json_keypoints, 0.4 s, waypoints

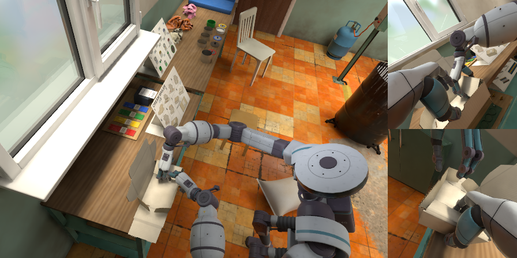R 823 -63 25, 0 -5 -100, 9 99 -5, 52, tips 21 22 154, 30 94 154, 6 94 154. L 730 34 124, 39 -21 -90, -80 39 -44, 63, tips 21 -16 153, 30 -100 154, 6 -99 155. Base. Camera 629 639 1328, 8 -64 -77, -95 -27 13
{"right": {"points": [823.3, -57.5, 144.5, 819.8, -99.2, 26.4, 826.1, -27.8, 22.8], "thumb": [21.1, 22.1, 153.7], "index": [30.0, 94.1, 154.3], "middle": [6.0, 94.4, 154.2]}, "left": {"points": [682.7, 58.4, 231.3, 696.6, 50.0, 105.5, 763.0, 17.4, 142.1], "thumb": [21.3, -16.4, 153.2], "index": [29.8, -99.6, 154.4], "middle": [5.9, -99.0, 154.5]}, "base": [0.0, 0.0, 0.000]}

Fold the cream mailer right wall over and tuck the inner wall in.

{"right": {"points": [823.5, -56.2, 132.6, 820.0, -99.5, 15.4, 826.0, -30.6, 10.4], "thumb": [22.0, 24.5, 153.4], "index": [30.1, 94.6, 154.9], "middle": [6.0, 94.0, 154.2]}, "left": {"points": [685.9, 27.8, 175.9, 702.8, 16.5, 50.7, 766.1, -18.4, 89.2], "thumb": [21.2, -16.8, 153.1], "index": [29.8, -99.8, 154.5], "middle": [5.8, -99.1, 154.5]}, "base": [-0.1, 0.1, 0.001]}
